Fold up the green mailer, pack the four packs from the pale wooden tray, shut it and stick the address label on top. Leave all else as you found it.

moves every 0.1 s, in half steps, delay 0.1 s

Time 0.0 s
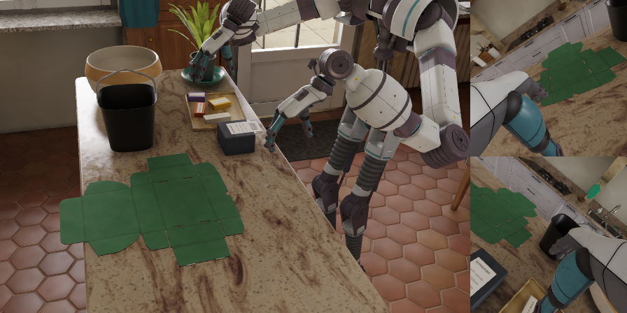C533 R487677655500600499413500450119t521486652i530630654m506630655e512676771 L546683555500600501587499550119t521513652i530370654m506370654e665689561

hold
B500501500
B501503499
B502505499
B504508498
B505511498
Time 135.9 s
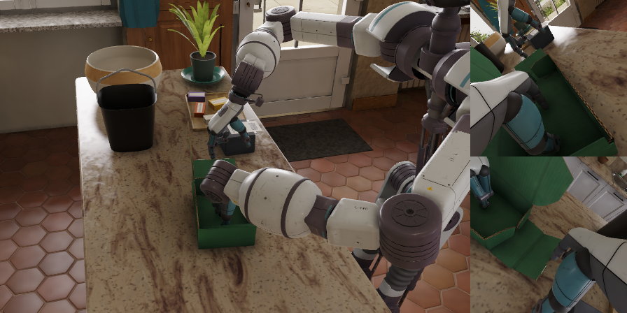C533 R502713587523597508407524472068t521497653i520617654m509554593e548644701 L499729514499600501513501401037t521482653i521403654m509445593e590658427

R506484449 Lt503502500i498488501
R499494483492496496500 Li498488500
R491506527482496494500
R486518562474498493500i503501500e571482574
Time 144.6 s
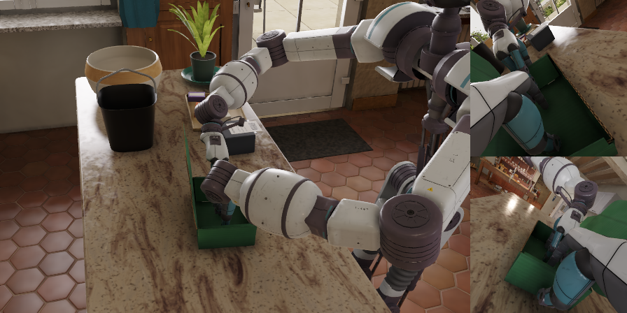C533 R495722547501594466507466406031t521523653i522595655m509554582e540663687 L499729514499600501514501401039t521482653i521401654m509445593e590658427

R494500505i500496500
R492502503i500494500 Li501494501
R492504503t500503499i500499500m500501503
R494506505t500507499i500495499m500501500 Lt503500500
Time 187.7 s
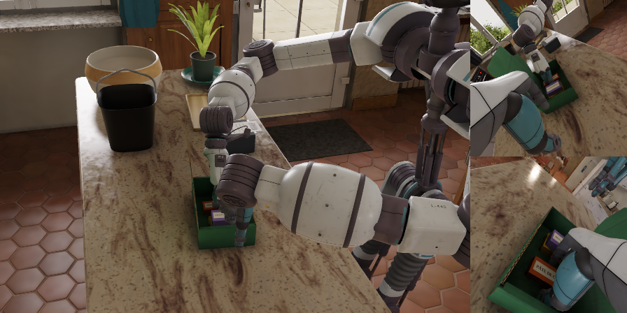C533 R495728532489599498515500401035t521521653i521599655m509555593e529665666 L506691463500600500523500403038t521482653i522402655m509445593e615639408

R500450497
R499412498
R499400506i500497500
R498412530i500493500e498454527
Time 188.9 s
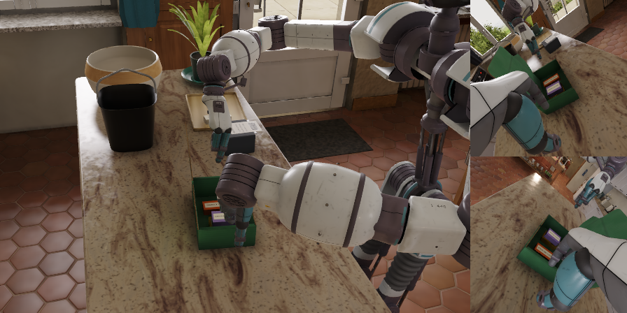C533 R492701572489599498518500402036t521519653i521597655m509555593e544648696 L506691463500600500523500403038t521482653i522402655m509445593e615639408

R494500612502496499500e555480563
R494498612502494499500e557476559
R497500612502494499500e556476555
R497498612502494499500e557476552
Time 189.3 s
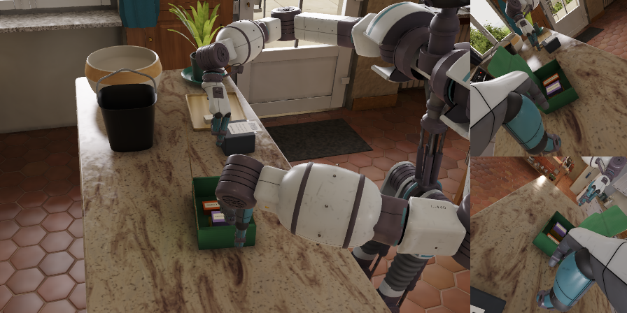C533 R491701595489599498522501402036t521519653i521597655m509555593e556644709 L506691463500600500523500403038t521482653i522402655m509445593e615639408

R498502611502494499500e556478548
R496500611502494499500e555476543
R494498612500494500500e553474537
R497502612502494499500e550474534
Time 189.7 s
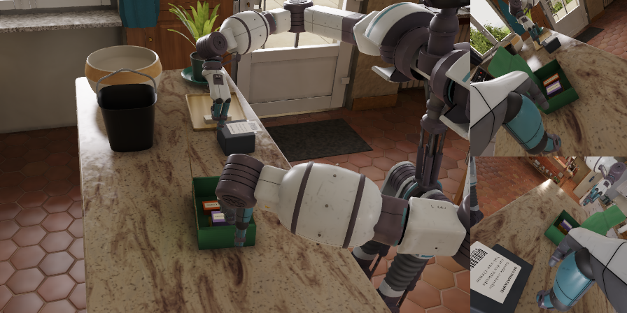C533 R490701616489599498525501403036t521519653i521597655m509555593e565640717 L506691463500600500523500403038t521482653i522402655m509445593e615639408

R497502612502494499500
R498500611502494499500
R497500612502494499500
R496504611502496499500
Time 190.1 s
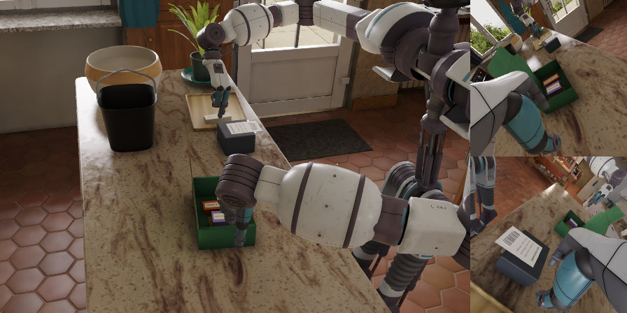C533 R490701639489599497530501405036t521519653i521597655m509555593e576635724 L506691463500600500523500403038t521482653i522402655m509445593e615639408

R497514609502496499500
R497534602502496499500
R497550589502496499500
R498558565
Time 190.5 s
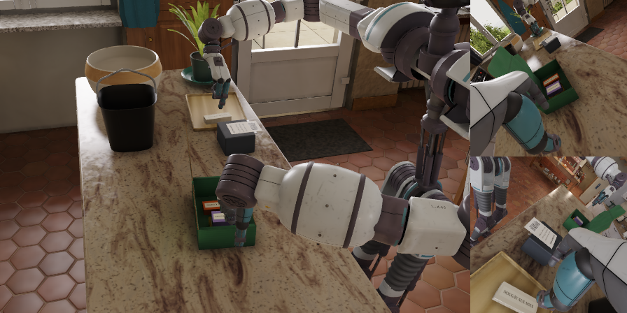C533 R490707663490599497533500406036t521519653i521597655m509555593e583631727 L506691463500600500523500403038t521482653i522402655m509445593e615639408

R498552542
R499532518
hold
hold
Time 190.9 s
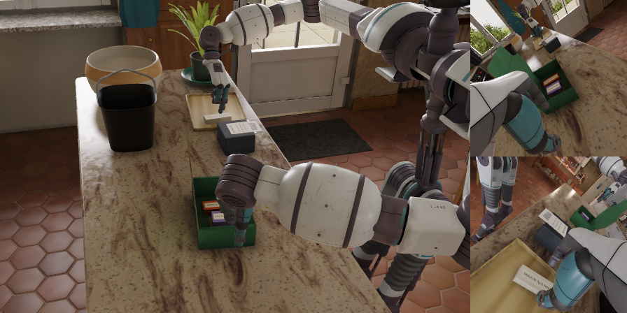C533 R489714669490599497533500406036t521519653i521597655m509555593e583632727 L506691463500600500523500403038t521482653i522402655m509445593e615639408

hold
R501518502500498500500
R500538503498496501500
R500548503498496501500
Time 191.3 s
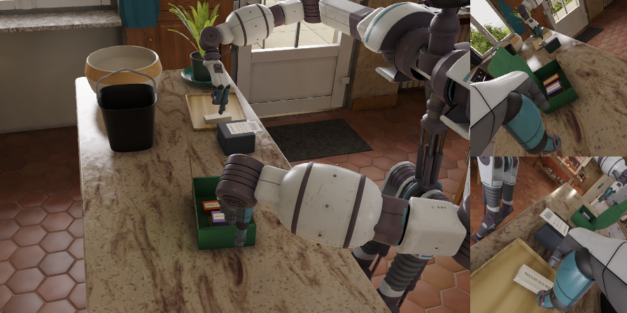C533 R490716669490599497534501406036t521519653i521597655m509555593e583632727 L506691463500600500523500403038t521482653i522402655m509445593e615639408

R498544501
R500538500
R502532499
R501520502
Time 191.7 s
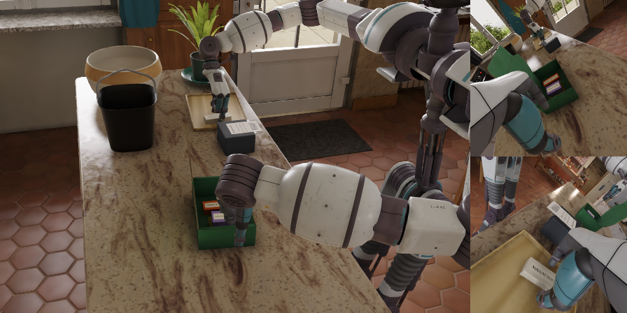C533 R489725669490599496536500407036t521519653i521597655m509555593e581635726 L506691463500600500523500403038t521482653i522402655m509445593e615639408

R500508500
hold
R500500500t500501501i500498500
Rt500504501i501494500
Rt500508500i501491500
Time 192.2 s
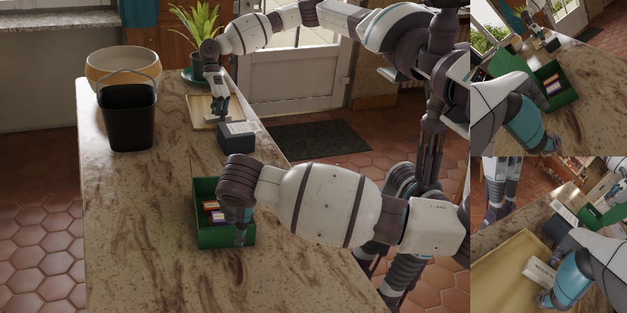C533 R489727669490599496535500406036t521519653i521597655m509555593e581636726 L506691463500600500523500403038t521482653i522402655m509445593e615639408

Rt500510500i501489500
Rt500511500i501494500
Rt500509500i501494500
Rt500503500i500499500
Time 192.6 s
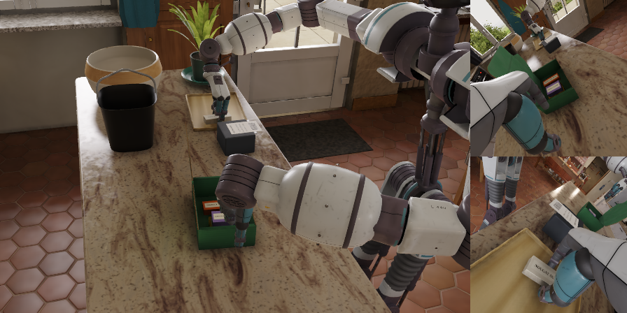C533 R489727669490599496535500406020t521529654i522586655m509555593e581636726 L506691463500600500523500403038t521482653i522402655m509445593e615639408

Rt500500499i500497499
Rt500504498i500493498m500500498
Rt500508498i501490498m500499496
Rt501509498
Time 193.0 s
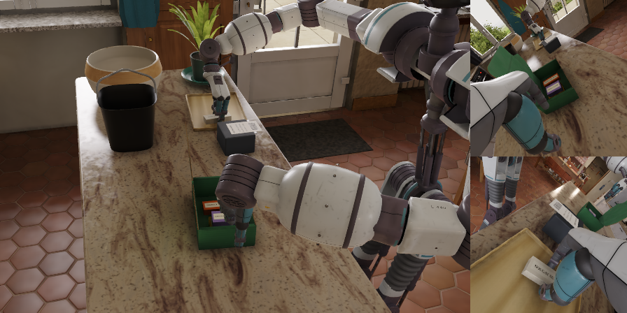C533 R489727669490599496535500406018t521531653i523584654m509555593e581636726 L506691463500600500523500403038t521482653i522402655m509445593e615639408

Rm500500496
Rt501509498m500500496
Ri501492498m500500496
Rm500500496
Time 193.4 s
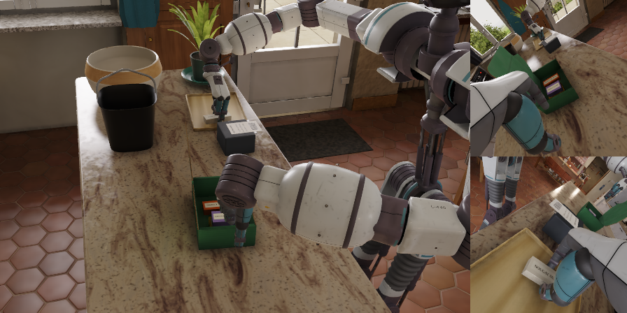C533 R489727669490599496535500406016t521532653i523583655m509554587e581636726 L506691463500600500523500403038t521482653i522402655m509445593e615639408

R500496500
R500474500m500500496
R500446497
R501420492m500500496
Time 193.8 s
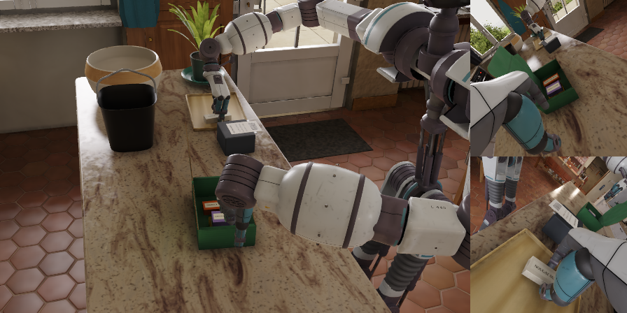C533 R489725669490599496535500407016t521532653i523583654m509554583e581635726 L506691463500600500523500403038t521482653i522402655m509445593e615639408

R502408480
R501412456m500501498
R501428428499502498500
R501458405499506498500
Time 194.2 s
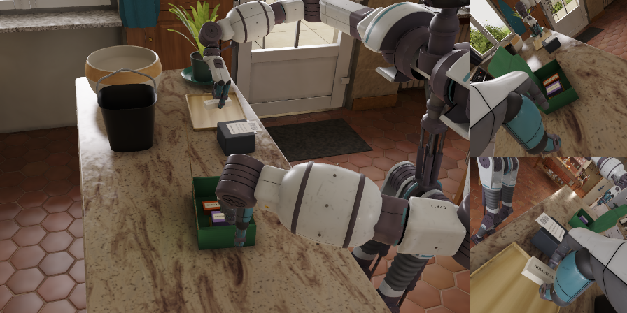C533 R490707665489599497535501406016t521532653i523583654m509554579e584631728 L506691463500600500523500403038t521482653i522402655m509445593e615639408

R501480392500508500500
R503494385500506500500e465514482
R503498385500506500500e460514478
R502496386498506501500
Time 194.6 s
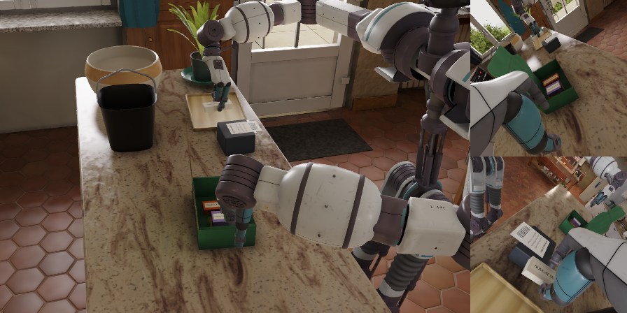C533 R490702644490599498531501405016t521532653i523583654m509555579e578634725 L506691463501600500523500403038t521482653i522402655m509445593e615639408

R505502387499508498500
R503500385497508500500
R503498385498506501500
R505500387498506501500
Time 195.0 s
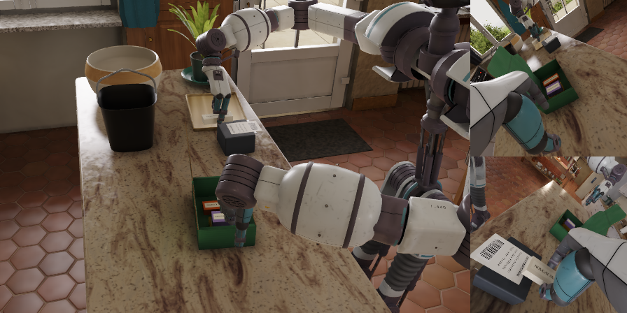C533 R491701620490599498526501403016t521532653i523583654m509555579e568639719 L506691463500600500523500403038t521482653i522402655m509445593e615639408

R503498385498506501500e444522455
R503498385498506501500e442520452
R503498385498506501500e441520447
R506502385500506500500e441524442
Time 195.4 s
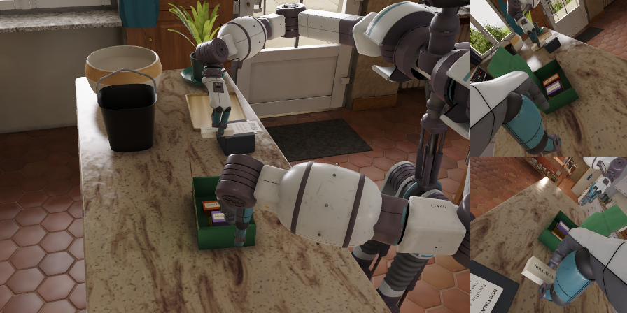C533 R491701596489599498522501402016t521532653i523583654m509555579e556644709 L506691463500600500523500403038t521482653i522402655m509445593e615639408

R506498385498506501500e443522438
R509500386498504501500e444520435
R512506389500504500500e443522431
R510504387e443520425
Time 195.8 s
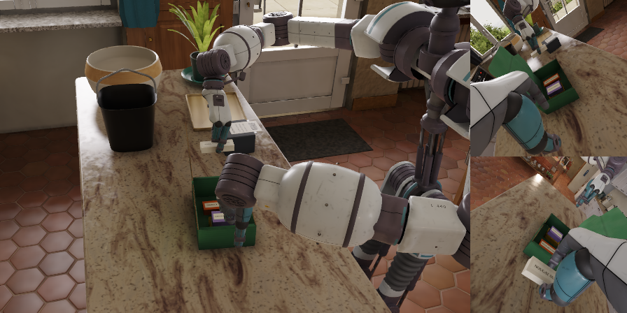C533 R493701572489599499518501402016t521532653i523583654m509555579e544648696 L506691463500600500523500403038t521482653i522402655m509445593e615639408

R509500386498502501500e448518421
R512504386e451518419
R514512392498502501500e456518418
R512534409e467524429
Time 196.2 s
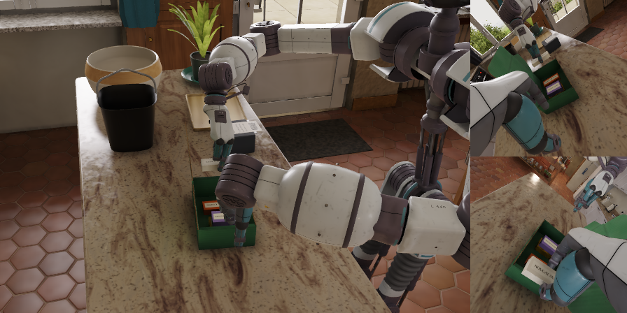C533 R495702548489599499516501401016t521532653i523583654m509555579e532652679 L506691463500600500523500403038t521482653i522402655m509445593e615639408

R508556430e479532445
R503572459e493538465
R502576480e502536483
R499562496
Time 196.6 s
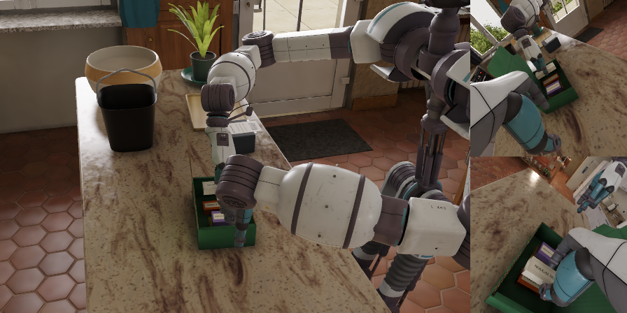C533 R497712533489599499516501401016t521532653i523583654m509555579e527658667 L506692463501600500523500403038t521482653i522402655m509445593e615639408

R500544500t501506499i501494499m500501500
R502524503t500502500i500498500m500501500
R501508502t500499500i500501500m500499500
Rm500499500
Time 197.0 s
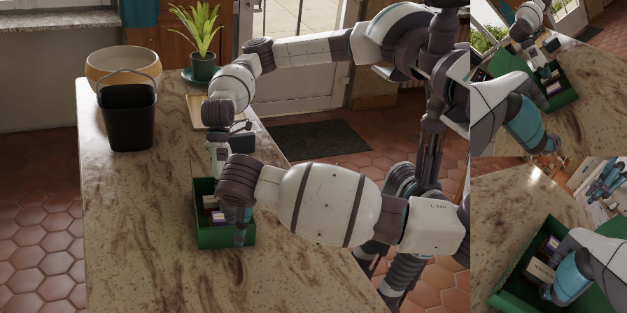C533 R497722532489599499516500401017t521532653i523584655m509556579e528663666 L506691463500600500523500403038t521482653i522402655m509445593e615639408

Rt500499500i500501500
hold
Rt500497500i499503500
R500500500t500493500i499507500m500500504
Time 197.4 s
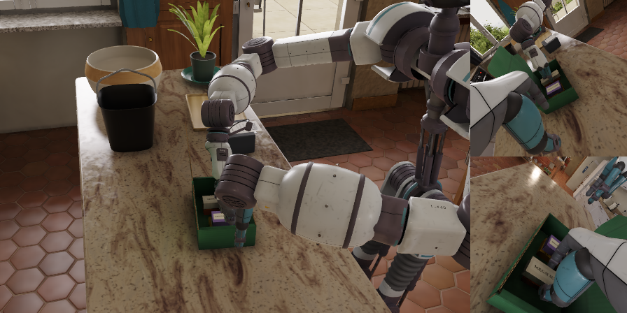C533 R496722532489599499516500401020t521530653i523586655m509555579e528663666 L506691463500600500523500403038t521482653i522402655m509445593e615639408

Rt500494500i499506500m500500507
Rm500499510
Rm500499509
Rm500500506
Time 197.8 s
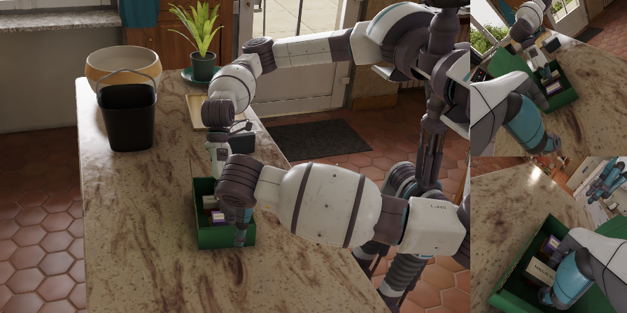C533 R496722532489599499516500401028t521524653i522592655m509554586e528663666 L506691463500600500523500403038t521482653i522402655m509445593e615639408

Rm500501504
hold
hold
R500476500
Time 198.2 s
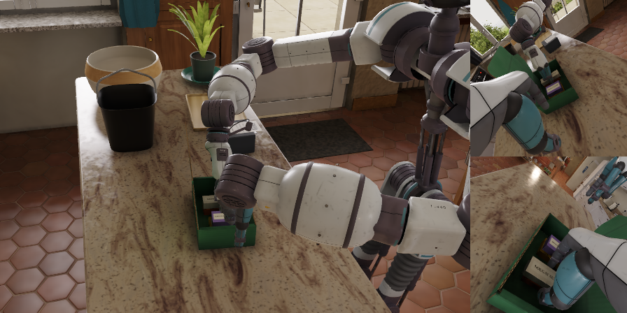C533 R496722532489599499516500401029t521524653i522592655m509554592e528663666 L506691463500600500523500403038t521482653i522402655m509445593e615639408

R500452500
R498424501
R500414510
R501412527e501456527
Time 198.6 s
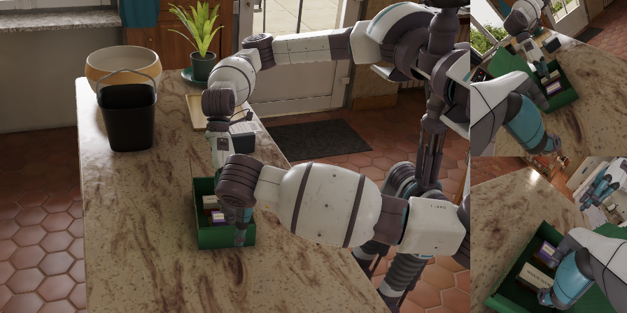C533 R496711532489599499516500401029t521524653i522592655m509555593e527659666 L506691463500600500523500403038t521482653i522402655m509445593e615639408

R503420549e509456544
R502430567e519462556
R503442572e524470560
R501454563e524474550
